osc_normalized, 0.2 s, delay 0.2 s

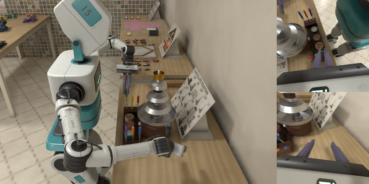R 530 -265 136, 39 66 -64, 87 -50 0, 74. L 282 142 191, -7 -49 -87, -99 15 0, 12. Base. Camera 336 -1056 910, 1 86 -51, 100 -2 0

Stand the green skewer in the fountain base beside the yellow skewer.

[0.000, 0.000, 0.000, 0.000, 0.000, 0.000, -0.16, 0.004, -0.005, -0.077, 0.000, 0.000, 0.000, 1.00, 0.000, 0.000, 0.000]
